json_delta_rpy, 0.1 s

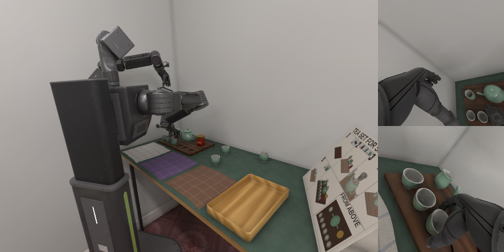R 533 -52 44, 0 -1 -100, 99 -16 0, 65, tips 12 1 104, 20 78 105, 5 78 105, -9 34 55, -18 33 50. L 568 -17 439, 0 0 -100, -100 0 0, 81, tips 13 10 103, 18 -89 104, 3 -90 105, -11 -90 102, -24 -88 86. Base. Camera -581 -550 483, 91 31 -27, 30 -95 -6

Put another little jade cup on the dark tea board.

{"right": {"position": {"x": -0.3, "y": -0.5, "z": 7.8}, "grip": 0.81}}
